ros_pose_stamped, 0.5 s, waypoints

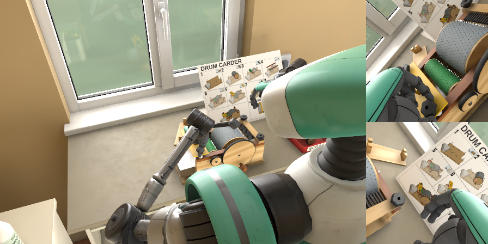R 596 -236 1013, -1 0 -100, 90 44 -1, 36, tips 15 22 125, 24 72 125, 6 73 125, -10 40 66, -21 39 60. L 475 74 991, 0 3 -100, -97 26 1, 11, tips 10 -28 125, 21 -64 125, 6 -44 69, -10 -42 62, -21 -40 56. Base. Camera -215 331 1655, 77 -22 -59, -31 -95 -5
right_pose: {position: {x: 0.5964, y: -0.2358, z: 1.0131}, orientation: {x: -0.531, y: -0.847, z: 0.004, w: 0.006}}
right_gripper: {position: 0.0357}
right_thumb: {thumb_x: 0.0152, thumb_y: 0.0216, thumb_z: 0.1247}
right_index: {index_x: 0.0238, index_y: 0.0720, index_z: 0.1252}
right_middle: {middle_x: 0.0063, middle_y: 0.0727, middle_z: 0.1253}
right_ring: {ring_x: -0.0096, ring_y: 0.0399, ring_z: 0.0659}
right_little: {little_x: -0.0209, little_y: 0.0387, little_z: 0.0597}
left_pose: {position: {x: 0.4751, y: 0.0735, z: 0.9905}, orientation: {x: -0.608, y: 0.793, z: 0.011, w: 0.010}}
left_gripper: {position: 0.0109}
left_thumb: {thumb_x: 0.0100, thumb_y: -0.0280, thumb_z: 0.1247}
left_index: {index_x: 0.0210, index_y: -0.0637, index_z: 0.1254}
left_middle: {middle_x: 0.0064, middle_y: -0.0442, middle_z: 0.0695}
left_ring: {ring_x: -0.0097, ring_y: -0.0422, ring_z: 0.0618}
left_little: {little_x: -0.0214, little_y: -0.0402, little_z: 0.0557}
base: {forward: 0.0000, left: 0.0000, turn_left: 0.000}

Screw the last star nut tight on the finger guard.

right_pose: {position: {x: 0.5965, y: -0.2357, z: 1.0128}, orientation: {x: -0.531, y: -0.847, z: 0.004, w: 0.006}}
right_gripper: {position: 0.0360}
right_thumb: {thumb_x: 0.0152, thumb_y: 0.0217, thumb_z: 0.1247}
right_index: {index_x: 0.0238, index_y: 0.0723, index_z: 0.1254}
right_middle: {middle_x: 0.0069, middle_y: 0.0729, middle_z: 0.1255}
right_ring: {ring_x: -0.0097, ring_y: 0.0398, ring_z: 0.0658}
right_little: {little_x: -0.0207, little_y: 0.0387, little_z: 0.0598}
left_pose: {position: {x: 0.4756, y: 0.0736, z: 0.9905}, orientation: {x: -0.608, y: 0.794, z: 0.011, w: 0.010}}
left_gripper: {position: 0.0007}
left_thumb: {thumb_x: -0.0006, thumb_y: -0.0343, thumb_z: 0.1241}
left_index: {index_x: 0.0305, index_y: -0.0598, index_z: 0.1251}
left_middle: {middle_x: 0.0064, middle_y: -0.0444, middle_z: 0.0689}
left_ring: {ring_x: -0.0098, ring_y: -0.0422, ring_z: 0.0620}
left_little: {little_x: -0.0207, little_y: -0.0403, little_z: 0.0549}
base: {forward: -0.0001, left: -0.0001, turn_left: 0.000}
